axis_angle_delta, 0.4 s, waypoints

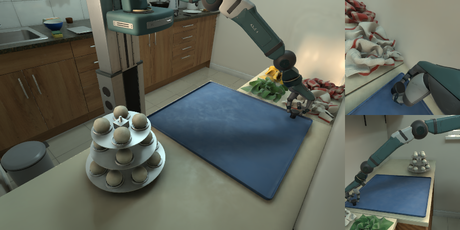R 810 93 36, 0 0 -100, 99 10 0, 17, tips 15 24 125, 16 69 125, 6 44 75. Base. Camera 701 -770 494, -40 70 -59, 85 52 3

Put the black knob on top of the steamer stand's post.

position: 0.0 0.0 0.2; rotation: -0.23 -0.72 -0.65 0.3; gripper: 0.1; thumb: 0.1 1.1 -0.3; index: 0.1 -1.1 -0.3; middle: 0.0 0.0 -0.5
base: 0.0 0.0 -0.1
